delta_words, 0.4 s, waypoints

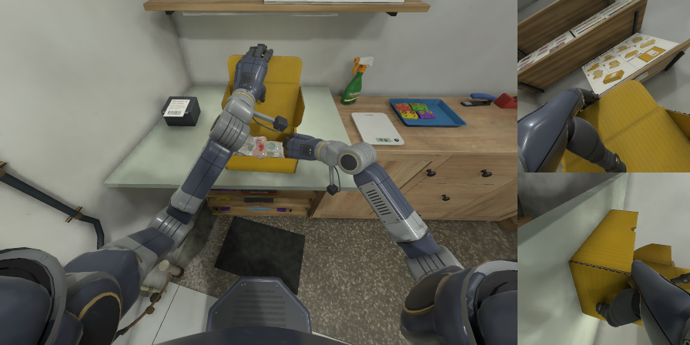R 125 461 458, 1 57 82, -100 -2 3, 3, tips 12 37 123, 18 55 125, 3 55 125, -12 56 122, -28 51 109. L 18 250 526, 25 45 86, -13 89 -43, 96, tips 16 13 123, 21 -108 123, 4 -106 126, -13 -106 121, -27 -102 103. Base. Camera 506, 0 80 60, 100 0 0

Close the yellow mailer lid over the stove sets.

R right 1 down 14 away 1 tipaway 0 close 3t507532484i501481492m501490495r501495498l501500500 L left 1 down 22 near 30 tipaway 3 tipright 1 close 4t500499500i500509503m500500500r500500500l499498498 B500500500
